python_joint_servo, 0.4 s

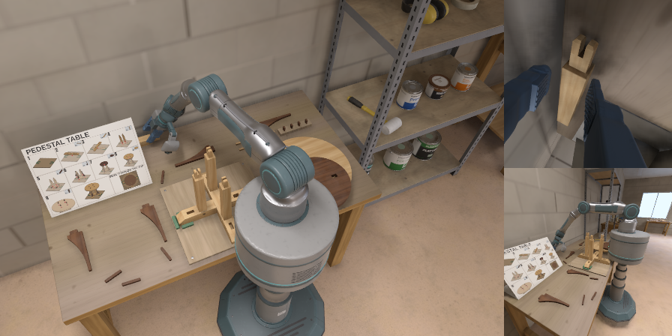R joints -13 82 59 57 30 -127, 751 276 785, 23 49 -84, -97 3 -25, 46. Torso joints 314. Base. Camera -608 450 2247, 55 -28 -79, -43 -90 2
arm.servo_j([-0.228, 1.425, 1.024, 1.000, 0.529, -2.222])
arm.gripper.move(0.046)
torso.move(0.314)
base.move(0.000, 0.000, 0.000)

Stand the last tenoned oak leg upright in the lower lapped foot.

arm.servo_j([-0.226, 1.484, 0.962, 1.005, 0.532, -2.227])
